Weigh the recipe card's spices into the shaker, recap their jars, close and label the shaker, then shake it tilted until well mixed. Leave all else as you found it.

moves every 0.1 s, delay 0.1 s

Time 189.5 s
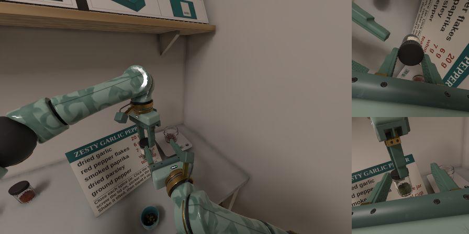C528 R489571336458497591591501542077e576608278 L479574343500600499426500567046e425535297

R482524498485503493500
R484521498487503493500e475498505
R487517498489503494500
R492510498
hold
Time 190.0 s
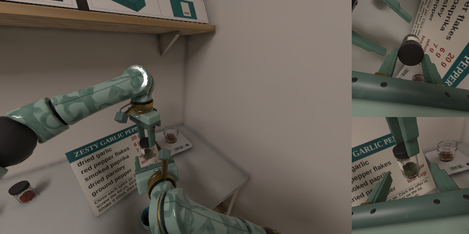C528 R480582335464523591593500537077e563608280 L479574343500600500426500567046e425535297

R501500499499500500500
R501499500
hold
hold
hold
L501499499
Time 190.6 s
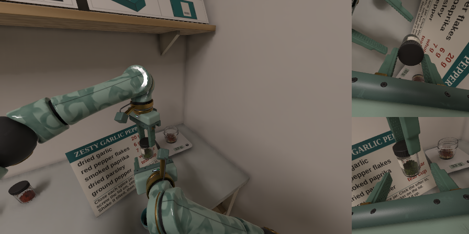C528 R480582335464524590593500537077e561607280 L479574343500600500426500567046e425535297

L501499500
L501499500
hold
hold
R495503512
R489507525
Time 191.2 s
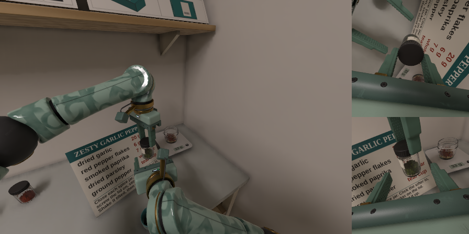C528 R480583337464524590593500537077e561607281 L479574343500600500426500567046e426535297

R487508532
R488507530
R493504518
hold
hold
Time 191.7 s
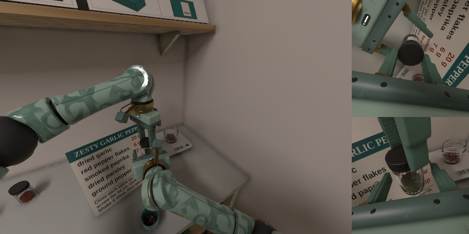C528 R475586349464524590593500537077e558605283 L479574343500600500426500567046e426535297

R500499500500500500460
R500500500500500500460
R500500500500500500460
R500499499500500500460
R500499499500500500490
R500499499500500500490
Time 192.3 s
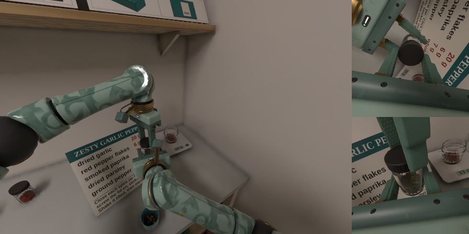C528 R475586349464524590593500537042e558605283 L479574343500600500426500567046e426535297

R500500499500500500490
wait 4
L500499499500491500500
L501499499501482500500
R501499500 L501498500501469499500
L501498500500458499500
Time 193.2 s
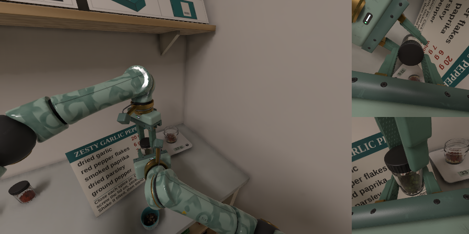C528 R475586348461524589592501540042e559605284 L479574343499600500418499557046e425534297

L501498500500449499500
L502498499500444499500
L502498498500442499500
L503498498499444499500
L504497498499444499500e505479495
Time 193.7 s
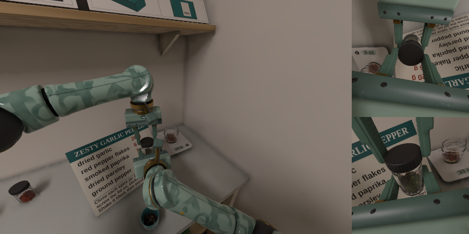C528 R475586349464525590593501537042e558605283 L479574344499600501410500457046e425525295

L504497498499444498500e505479494
L504497498499444498500e508481496
L505497498499443498500e509481495
L505497499500443498500
R497499498502499498500 L506497499500444498500
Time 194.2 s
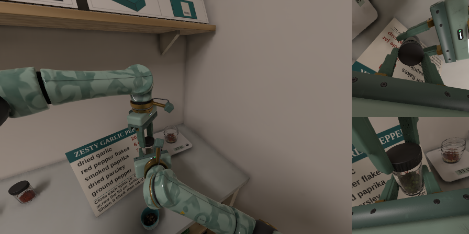C528 R476586349465524590593502536042e558605283 L478574343498600500480500402046e427516292

L505497499500444497500e504493498
L505497499501443497500e500499500
L505498500501444497500e499501500
L505498500501443497500e501502502
L505497500501443497500e499502501
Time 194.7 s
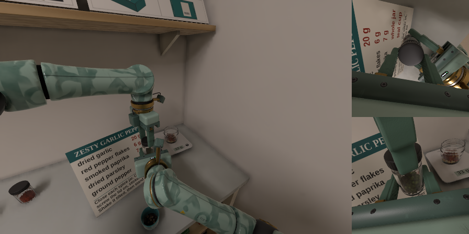C528 R476586350465524590593501536042e559605283 L479574343498600500573501432046e429512291

L504497501501444497500e498503501
L503497501502444497500e498500500
L503497501502444497500e498498499
L503497501503444498500e498500500
L503497502503446498500e496501499
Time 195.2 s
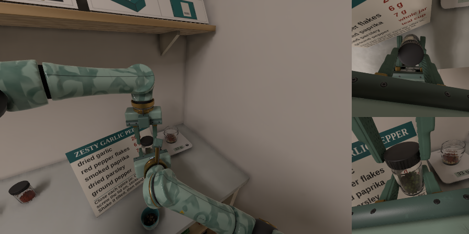C528 R476586349465524590593499537042e558604284 L479574343498600498593503536046e430513291

L502498502502466497500
L502498502502487497500
hold
hold
L502497502503483498500e496499499
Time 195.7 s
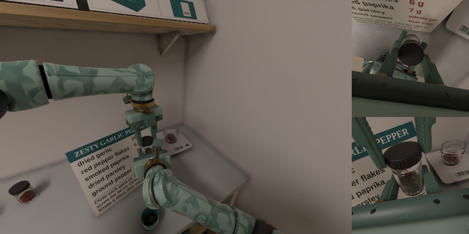C528 R475586349465524590593498537042e558604284 L479574343498600498578503562046e430513291

L502497501503468498500e495500499
L502498501503468498500
L501497501502476498500
L501489500501487499500
L500480499
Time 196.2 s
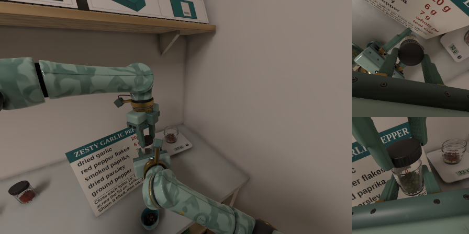C528 R475586349464524590593500537042e558605283 L479573343500600500545500589046e429512291

L493472495500503500500
R501499501501500500500 L485468489500508500500
R504499509506500499500 L479468484500512500500
R509499518511499497500e515498504 L476471481500513501500
R514499527515498495500e521496505 L477475483499512501500
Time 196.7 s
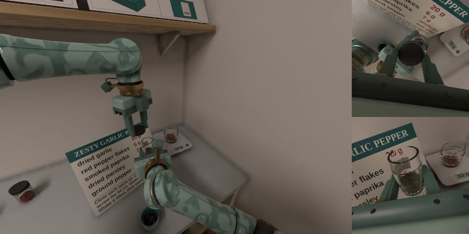C528 R476586351464519591593497537042e559605283 L473558339501600501554499584046e424505286

R518500533517498494500e522494506 L481480486499510501500
R520501538516498490500 L489489492499506500500
R523503543513499486500
R524503545509499484500
R524501546507499482500
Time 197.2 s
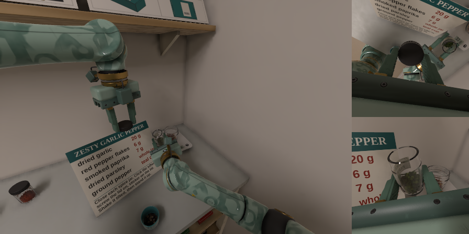C528 R486587371463502593589471536042e570601288 L466552334500600500564500577046e416502281

R523499544507499481500
R522499542507499481500
R521499540506499482500
R519498538506500482500
R518498536506500481500
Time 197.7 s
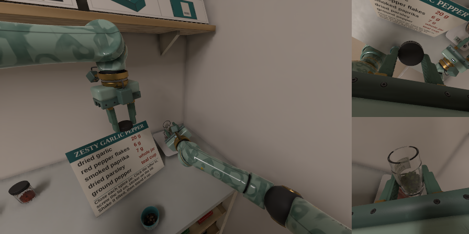C528 R498587394463503593573440531042e575589297 L466552334500600500564500577046e416502281

R516498534506499481500
R515499531506499481500
R513499528507499481500
R510499525507499481500
R508500521506499481500
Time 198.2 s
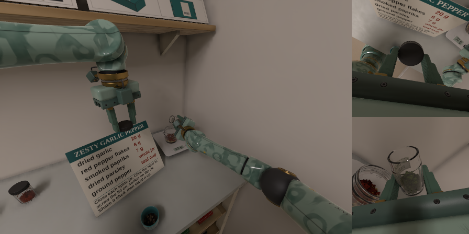C528 R506587412463505593545413523042e571578304 L466552334500600500564500577046e416502281

R506501517506499481500
R504502512506499482500
R502503507507499482500
R500504503507498482500
R499504501506499484500
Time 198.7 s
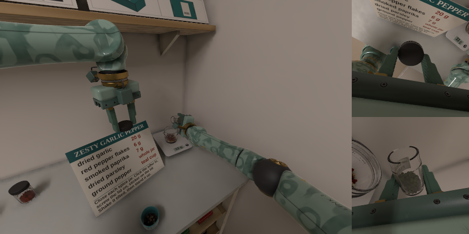C528 R508588418463507593516402513042e567573306 L466552334500600500564500577046e416502281

R499503500505499488500
R499501499503499493500
hold
hold
R500499500
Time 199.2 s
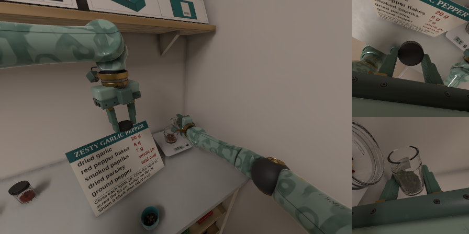C528 R508590418463507593500400508042e566573307 L466552334500600500564500577046e416502281

hold
hold
hold
hold
R499499498
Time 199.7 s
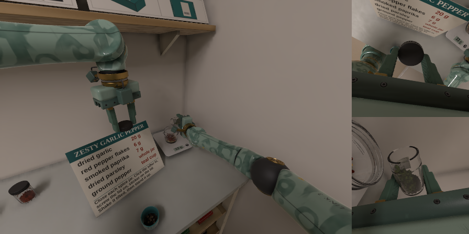C528 R508590418463507593501400508042e566573307 L466552334500600500564500577046e416502281

hold
hold
hold
hold
hold
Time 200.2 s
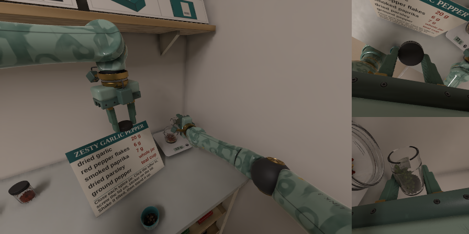C528 R508590418463507593501400508042e566573307 L466552334500600500564500577046e416502281

R499499499503500494500
R498500499505499488500
R497500498506499487500
R497499498505499488500
R497499498505499489500
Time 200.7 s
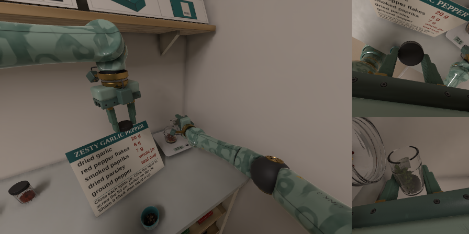C528 R507590418463507593485401501042e566572307 L466552334500600500564500577046e417502281

R497498499504499489500
R497498499504499490500
R497496499504499491500
R497496498504500491500
R497496498503500492500
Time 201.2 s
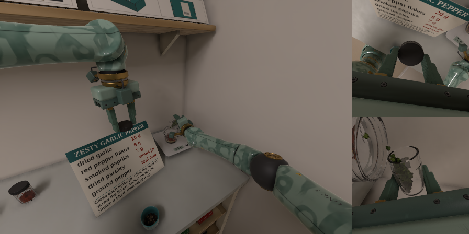C528 R505589417463507593465406493042e565569308 L466552334500600500564500577046e416502281

R497497498503499492500
R497496498504499491500
R497496499504499491500e499491503
R497496498504499491500
R496496498504499490500
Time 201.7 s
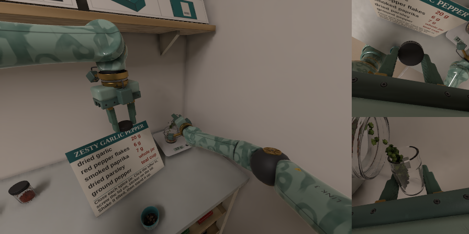C528 R503587417463506593451414486042e565565309 L466552334500600500564500577046e417502281

R496497498504499490500
R496496498504499490500
R496496498504499489500
R495497498504500490500
R496497498504500491500
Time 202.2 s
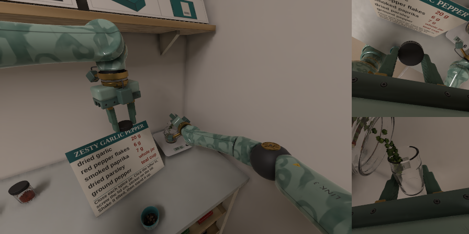C528 R502586416463507593437425480042e565562310 L466551334500600500564500577046e416502281

R497498498503499492500
R498498498503499494500
R499498498502500496500
hold
R500498500500500500500
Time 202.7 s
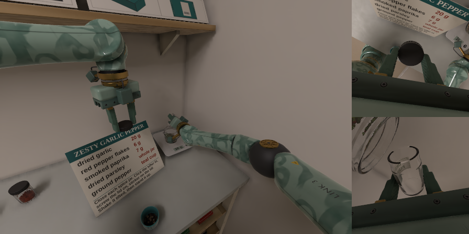C528 R500586415463507593429434477042e564560310 L466551334500600500564500577046e417502281

hold
hold
R500499499
hold
hold
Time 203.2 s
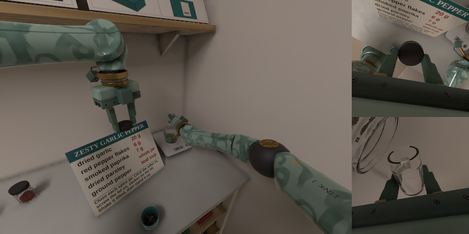C528 R500586415463507593429433477042e564560310 L466551334500600500564500577046e417502281

hold
R502500500498500505500
R504501501496501510500
R507502502494501514500
R507503502493501517500
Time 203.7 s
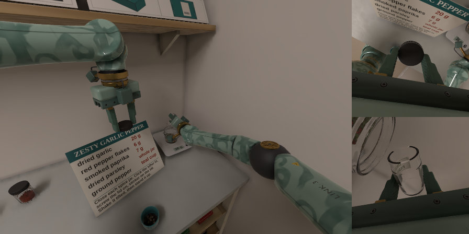C528 R502586416463507593438424481042e564562310 L466551334500600500564500577046e417502281

R507504501493502518500
R506505501493502518500
R507504501493501518500
R506504501493501518500
R506503501493502518500
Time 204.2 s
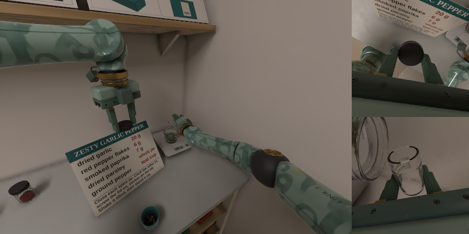C528 R505589417463507593463407492042e566567309 L466551334500600500564500577046e417502281

R505501501493502518500
R505500501493501518500
R505498500493501518500
R505498500493502518500
R504496500493502518500
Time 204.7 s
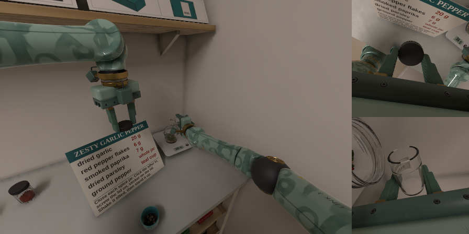C528 R507589418463507593496400506042e566572307 L466551334500600500564500577046e416502281

R502495499493501518500
R501494497493501518500e506499500
R499494493493501518500e509500499
R498494489493501518500
R495496484494501518500
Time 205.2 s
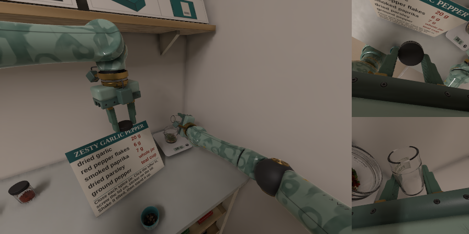C528 R508587415463506593532407519042e570574306 L466552334500600500564500577046e416502281

R493497480494502518500
R490498476494502519500
R488499473494501519500
R487499469494501518500
R486498467494501518500
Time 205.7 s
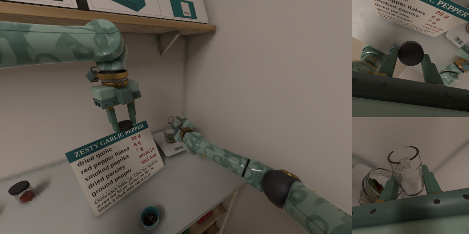C528 R503587404463505593559424527042e574580303 L466552334500600500564500577046e416502281

R484498465494501518500
R482499463494501519500
R480499460494501519500
R479499458494500518500
R478498456495500518500e491522483
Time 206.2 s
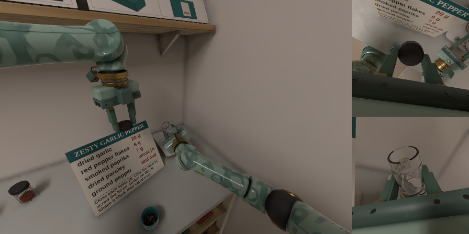C528 R493587382463503593582455535042e575594294 L466552334500600500564500577046e417502281

R477497455494501518500
R475497454492501517500
R475496455490501515500 L501501500
R477497458487502512500 L507507504
R481498463484502509500 L515514510
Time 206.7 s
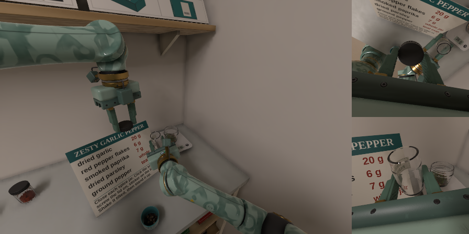C528 R482586361463506593591484537042e568602286 L467552334500600500564500577046e417502281

R483499468484502506500e479502497 L522522515
R486499474486501504500 L525526517
R492500485492500502500 L523527516
R497500494497500500500 L518527512
L511522507
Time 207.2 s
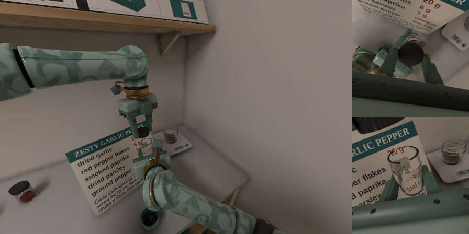C528 R475586349464523590593500537042e559604284 L478565342500600499564500577046e427509289

L504517502
L500508500
hold
L500499499
hold
hold
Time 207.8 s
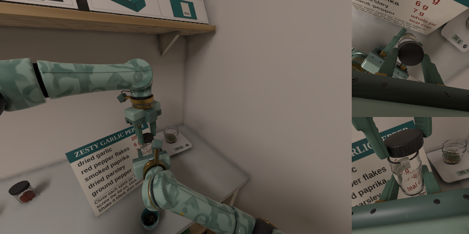C528 R475586348464524590593500537042e559604284 L480571343500600500564500577046e429513291

hold
L499502497
L498506495
L498508496
L499508498500502500500
L500507499500511500500
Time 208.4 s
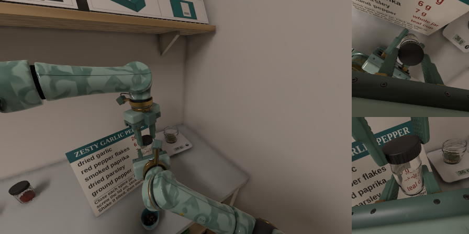C528 R475587348464524590593499537042e559604284 L479573342500600500564500577046e427514291

L500505499500523500500
L500501500500537500500
R499498498 L500501500500548500500
L501501500500554499500
L501501501500555499500
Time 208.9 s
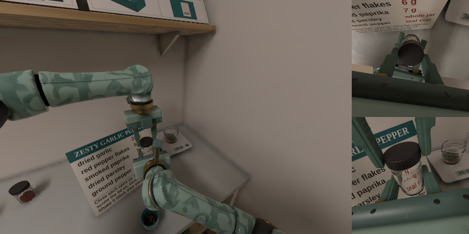C528 R475586349465524590593500537042e558604284 L479574342499600500596501527046e425520293

L501501500500554499500
L502501500500554499500
L502501500499555499500
L503502500499555499500
L503502499499555499500
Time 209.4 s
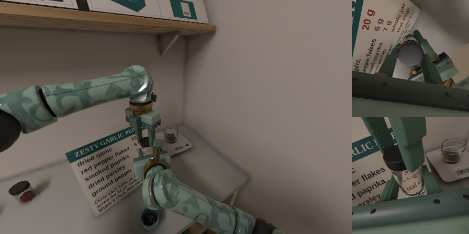C528 R476586349465525590593501536042e559604284 L478574342499600500575501434046e424529295

L503502499499555499500
L503502498499554499500
L503502498499555500500
L504502498498555500500e506521503
L504503497498556500500e508522504
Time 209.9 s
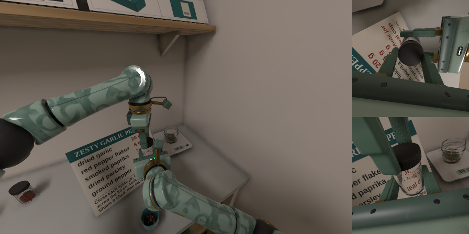C528 R475586348464524590593502536042e559605284 L478574343500600501495501400046e424537296

L504503497498556500500e506516502
L503503497499556500500e505510502
L503502497499556501500e504505501
L503503497498555501500e504502501
L503503497498556501500e502501500
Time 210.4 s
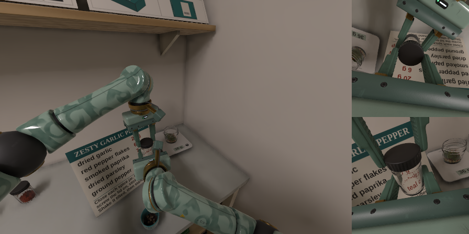C528 R475586348464522590593501537042e559605283 L478574343501600501409501459046e426543297

L502503497499555501500e500500500
L501503496499547501500
L501503497499537501500e501500500
L501503497499530501500
L501502497499525502500e501497500
